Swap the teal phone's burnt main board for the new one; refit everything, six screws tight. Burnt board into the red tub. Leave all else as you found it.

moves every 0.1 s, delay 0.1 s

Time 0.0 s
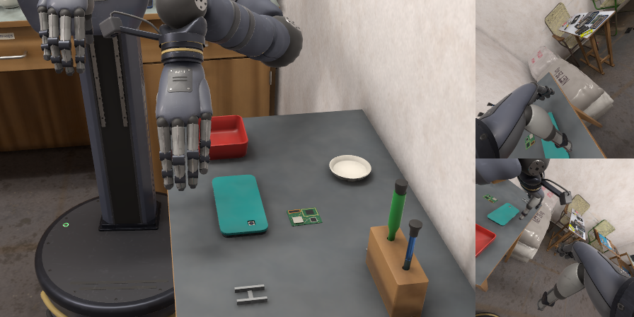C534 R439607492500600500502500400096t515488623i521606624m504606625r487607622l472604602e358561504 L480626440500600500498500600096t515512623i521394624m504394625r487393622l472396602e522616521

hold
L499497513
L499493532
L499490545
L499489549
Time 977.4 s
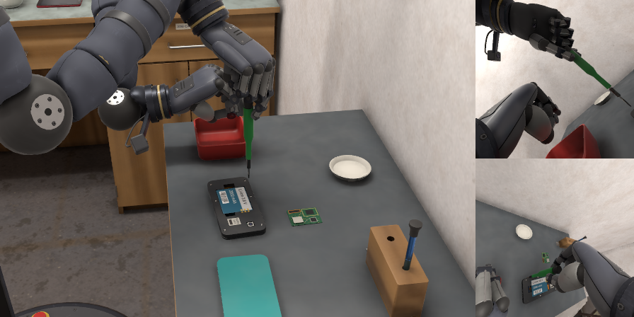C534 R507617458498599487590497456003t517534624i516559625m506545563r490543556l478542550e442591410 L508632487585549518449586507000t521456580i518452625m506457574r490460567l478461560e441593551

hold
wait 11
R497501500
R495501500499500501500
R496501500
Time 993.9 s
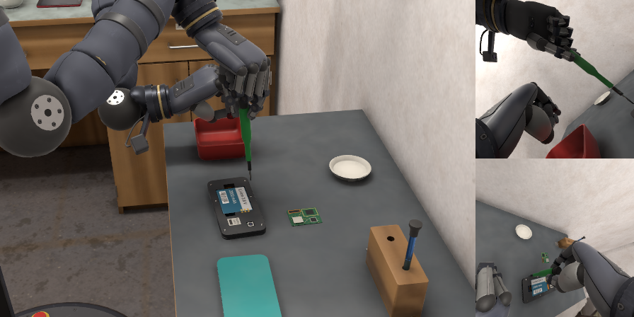C534 R506617458500599486590493456003t516533625i516558625m506545563r490543556l478542550e442591409 L508632487585549518449586507000t521456580i518452625m506457574r490460567l478461560e441593551

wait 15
Rt500519493
hold
hold
hold
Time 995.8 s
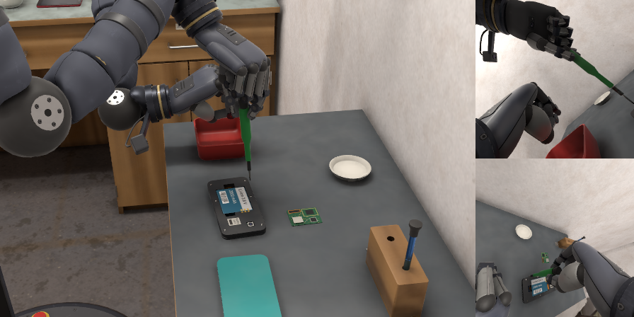C534 R506617458500599486590493456003t516533625i516558625m506545563r490543556l478542550e442591409 L508632487585549518449586507000t521456580i518452625m506457574r490460567l478461560e441593551

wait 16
Rt502520493
hold
hold
hold
R501500500503501504500
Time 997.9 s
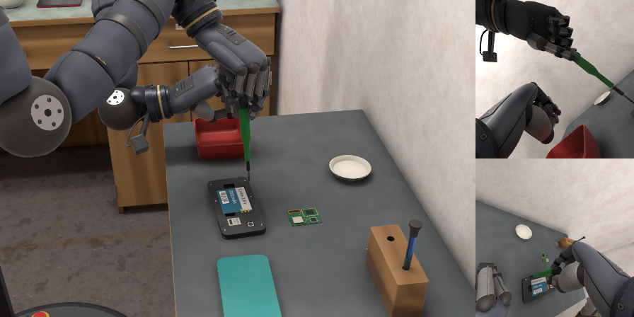C534 R506617458500599486590493456003t515533624i516558625m506545563r490543556l478542550e442591409 L508632487585549518449586507000t521456580i518452625m506457574r490460567l478461560e441593551

R502500499505501507500
hold
hold
R500500500
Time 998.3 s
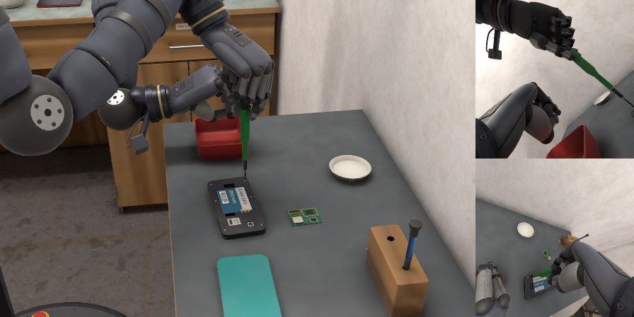C534 R506617458494599490589501455003t515533624i516558625m506545563r490543556l478542550e442591409 L508632487585549518449586507000t521456580i518452625m506457574r490460567l478461560e441593551

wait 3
R500501500
R499502500
R499502500
R500502500
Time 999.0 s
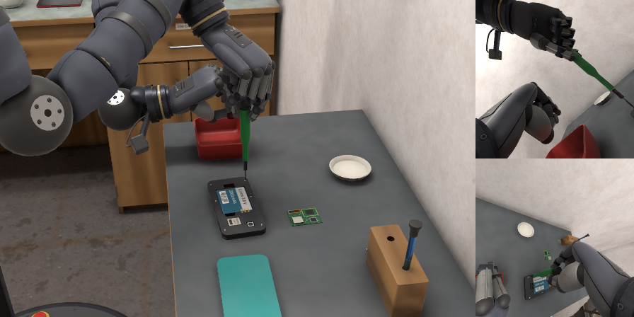C534 R506617458494599490589501455003t515533624i516558625m506545563r490543556l478542550e442591409 L508632487585549518449586507000t521456580i518452625m506457574r490460567l478461560e441593551

Rt503520493i503484494
hold
hold
R500499500
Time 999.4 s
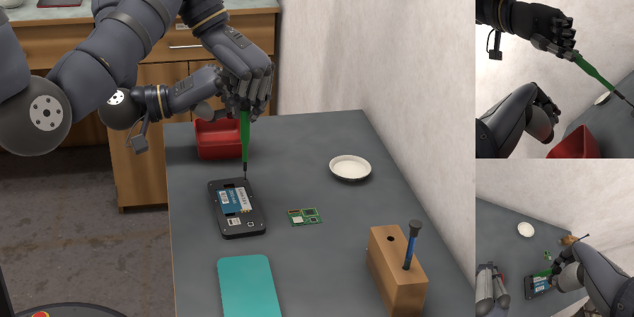C534 R506618458494599490589501455003t515534624i516558625m506545563r490543556l478542550e442591409 L508632487585549518449586507000t521456580i518452625m506457574r490460567l478461560e441593551

R499497500
hold
R500500501
R500502501
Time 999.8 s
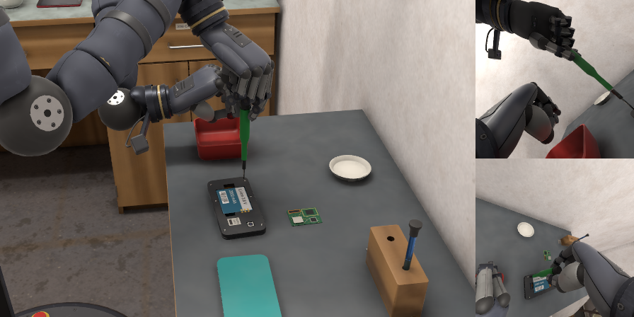C534 R506617458494599490589501455003t516534624i516558625m506545563r490543556l478542550e442591409 L508632487585549518449586507000t521456580i518452625m506457574r490460567l478461560e441593551

R500502500
R500502500
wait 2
R500499500
R500497500
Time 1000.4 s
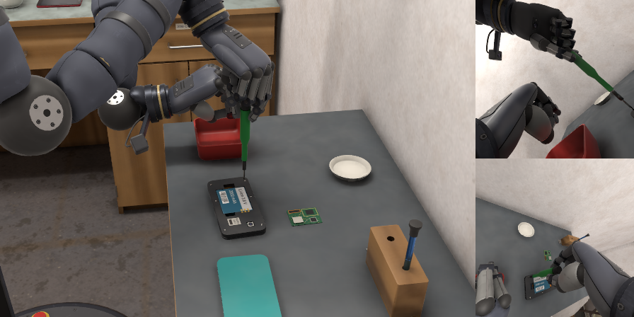C534 R506618458495599490589501455003t516534624i516558625m506545563r490543556l478542550e442591410 L508632487585549518449586507000t521456580i518452625m506457574r490460567l478461560e441593551

hold
hold
hold
hold
hold
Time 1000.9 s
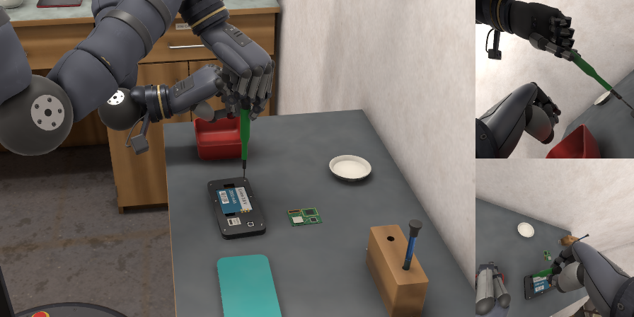C534 R506617458494599490589501455003t516534624i516559625m506545563r490543556l478542550e442591410 L508632487585549518449586507000t521456580i518452625m506457574r490460567l478461560e441593551

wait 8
R499499499499500500500
R499499499499500499500t504520493
R499500500
R499501500499500499500
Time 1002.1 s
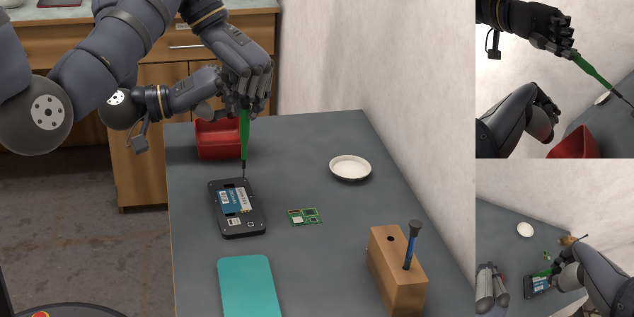C534 R506617458495599489589500455003t516534624i516559625m506545563r490543556l478542550e442591409 L508632487585549518449586507000t521456580i518452625m506457574r490460567l478461560e441593551

hold
R500500500500500500500
hold
hold
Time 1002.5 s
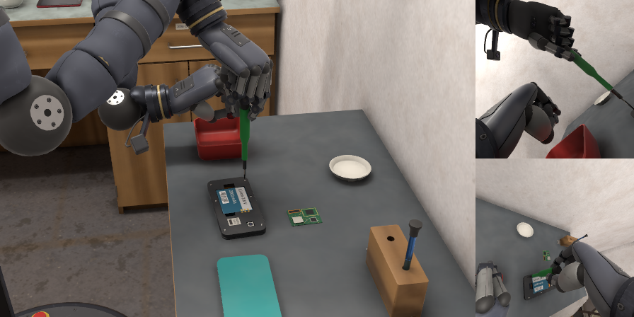C534 R506617458496599489589499455003t517534624i516559625m506545563r490543556l478542550e442591409 L508632487585549518449586507000t521456580i518452625m506457574r490460567l478461560e441593551

R500500499
R500501499
R500502499
R500502499
hold
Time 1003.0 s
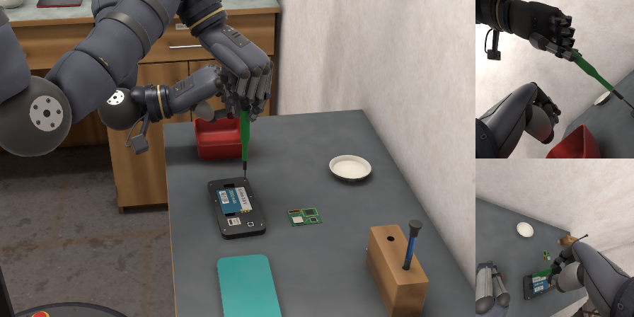C534 R506618457496599489589499455003t517534624i516559625m506545563r490543556l478542550e442591409 L508632487585549518449586507000t521456580i518452625m506457574r490460567l478461560e441593551

R500501500
Rt501519493
hold
hold
R500499500
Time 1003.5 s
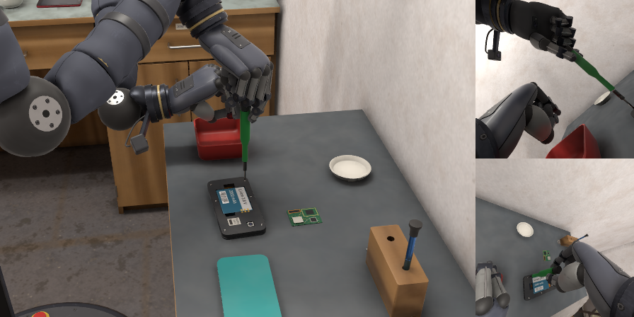C534 R506618457496599489589499455003t517534624i516559625m506545563r490543556l478542550e442591409 L508632487585549518449586507000t521456580i518452625m506457574r490460567l478461560e441593551

R500497500
hold
R500500500
R500502500
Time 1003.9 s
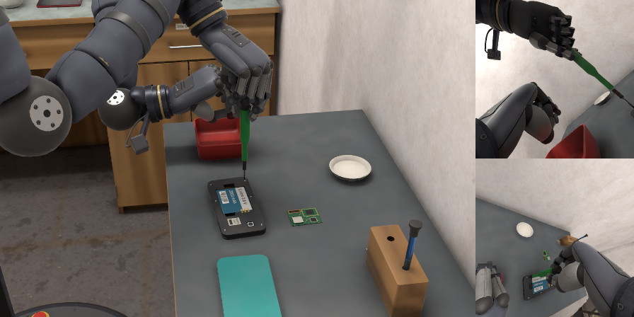C534 R506617457495599489589499455003t516534624i516559625m506545563r490543556l478542550e442591409 L508632487585549518449586507000t521456580i518452625m506457574r490460567l478461560e441593551

R500502499
R500501499
R500501500
hold
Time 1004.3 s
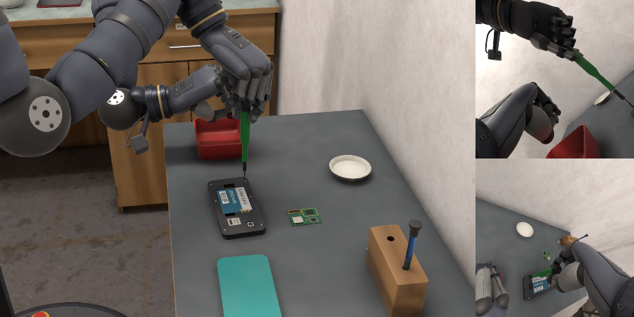C534 R506618457496599489589499455003t516534624i516559625m506545563r490543556l478542550e442591409 L508632487585549518449586507000t521456580i518452625m506457574r490460567l478461560e441593551

hold
R500499500
R500497500e504498498
hold
R500500499
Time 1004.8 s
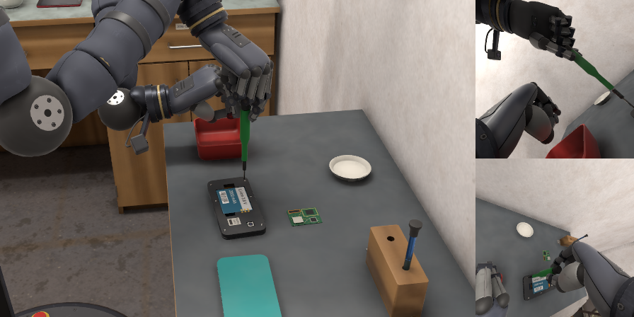C534 R506617457496599489589499455003t516534624i516559625m506545563r490543556l478542550e443590409 L508632487585549518449586507000t521456580i518452625m506457574r490460567l478461560e441593551

R500502500
R500502500
R500502500
hold
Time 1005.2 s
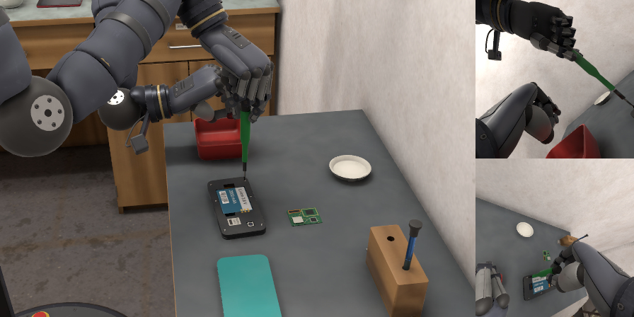C534 R506618457496599489589499455003t516534624i516559625m506545563r490543556l478542550e442591409 L508632487585549518449586507000t521456580i518452625m506457574r490460567l478461560e441593551

hold
R500499500
R500497500
R500498500
R500500500
R500502500
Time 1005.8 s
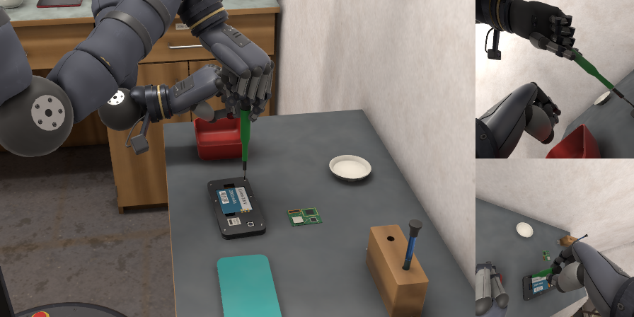C534 R506617457495599489589499455003t516534624i516559625m506545563r490543556l478542550e442591409 L508632487585549518449586507000t521456580i518452625m506457574r490460567l478461560e441593551

R500502500
R500502500
hold
hold
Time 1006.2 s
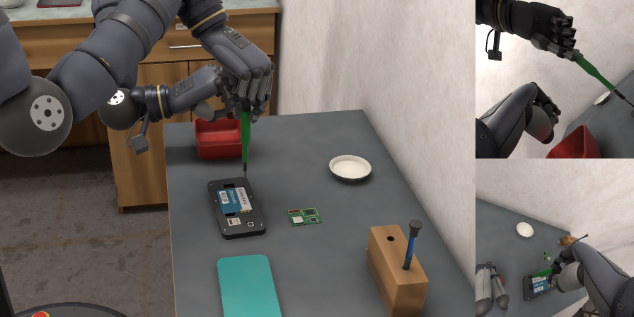C534 R506618457496599489589499455003t516534624i516559625m506545563r490543556l478542550e442591409 L508632487585549518449586507000t521456580i518452625m506457574r490460567l478461560e441593551

R500499500
R500498500
hold
R500500500
R500501500
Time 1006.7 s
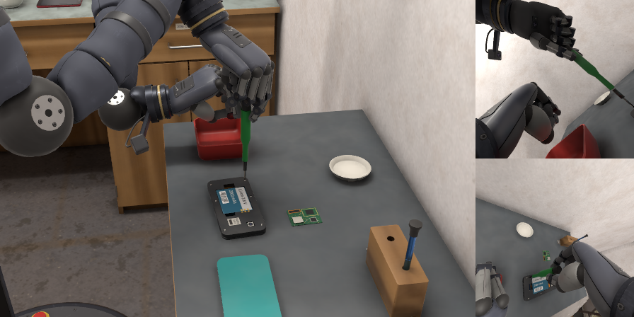C534 R506617457495599489589499455003t516534624i516559625m506545563r490543556l478542550e442591409 L508632487585549518449586507000t521456580i518452625m506457574r490460567l478461560e441593551

R500502500
R500502500
hold
R499502500
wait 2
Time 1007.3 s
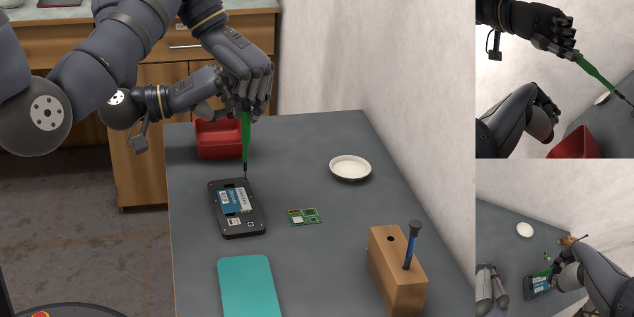C534 R506618457496599489589499455003t516534624i516559625m506545563r490543556l478542550e442591409 L508632487585549518449586507000t521456580i518452625m506457574r490460567l478461560e441593551

hold
R500499500
R500498500
hold
R500500500
R500501500
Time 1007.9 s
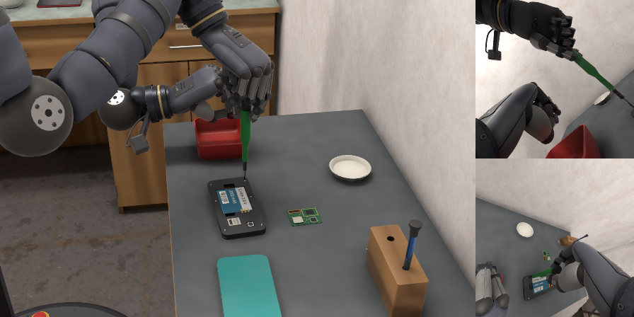C534 R506617457495599489589499455003t516534624i516559625m506545563r490543556l478542550e442591409 L508632487585549518449586507000t521456580i518452625m506457574r490460567l478461560e441593551

R500502500
R500502500
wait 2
R499503499
R499504499
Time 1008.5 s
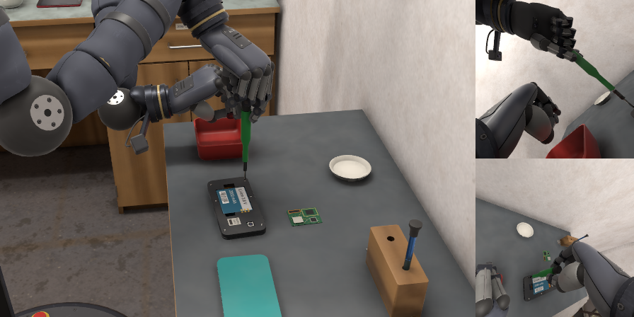C534 R506618457496599489589499455003t516534624i516559625m506545563r490543556l478542550e442591409 L508632487585549518449586507000t521456580i518452625m506457574r490460567l478461560e441593551

R498504499
R498505499
R499505499500496501500
R499505500500492501500
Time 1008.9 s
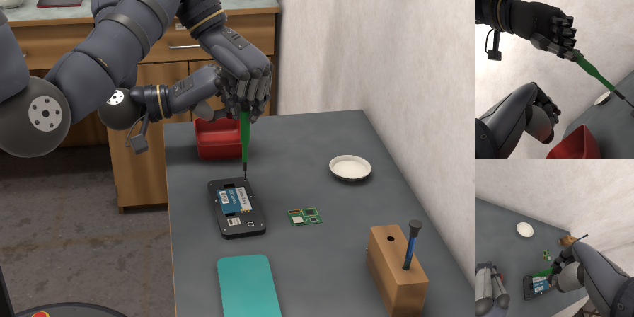C534 R506618457496599489589499455002t516535624i516559625m506545563r490543556l478542550e442591409 L508632487585549518449586507000t521456580i518452625m506457574r490460567l478461560e441593551

R500505500500488500500
R500505499500486500500
R499505499499487501500
R499505500499490501500
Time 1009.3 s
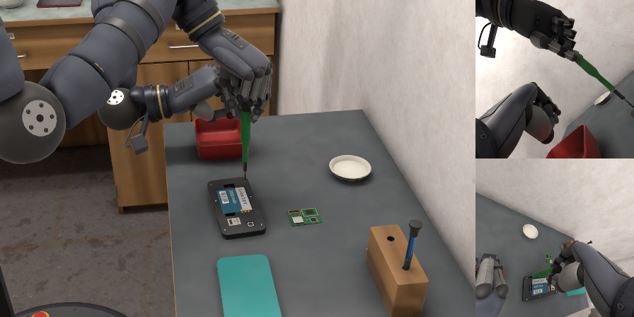C534 R506618457498599489596498472002t517535624i516559625m506545563r490543556l478542550e441590403 L508632487585549518449586507000t521456580i518452625m506457574r490460567l478461560e441593551

hold
R499505500500498501500
hold
hold
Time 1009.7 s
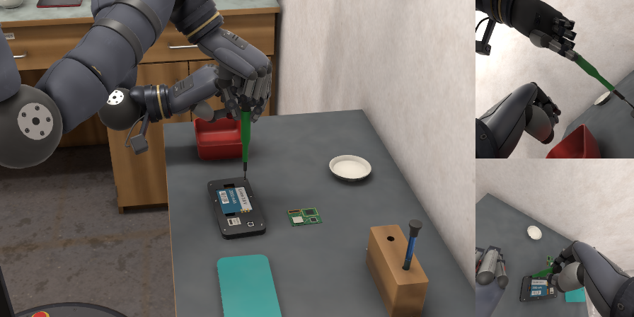C534 R506618458499599488597498478002t517535624i516559625m506545563r490543556l478542550e441590402 L508632487585549518449586507000t521456580i518452625m506457574r490460567l478461560e441593551

R499505499500496501500
R500505499500492501500
R500505498500488500500e500495484
R499505499500486500500e500494482
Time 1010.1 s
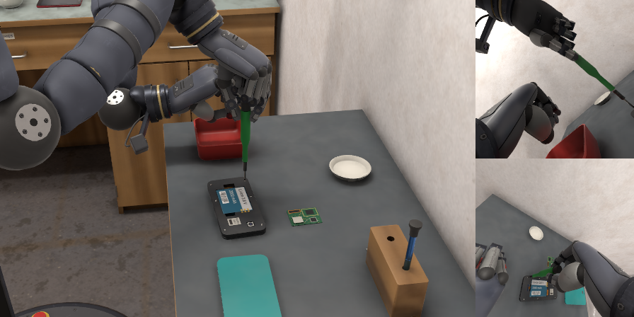C534 R506618457499599488599499483002t517535624i516559625m506545563r490543556l478542550e441589400 L508632487585549518449586507000t521456580i518452625m506457574r490460567l478461560e441593551

R499505499500487501500
R499505500500490501500
R500505500500494501500t499518493i503482493
hold
